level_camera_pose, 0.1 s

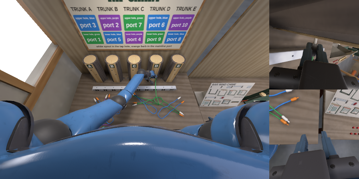R 549 643 119, 21 84 50, 91 -35 20, 36. L 201 731 539, 66 66 35, 71 -71 0, 15. Base. Head 0 62. Camera 1738, 0 88 47, 100 0 0
R637661280521584550591465520036 L550683385566566535571429500015 B500500500 E500500

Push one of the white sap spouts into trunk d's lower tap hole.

R637661280522584550591464520036 L550682387566565538570429501000
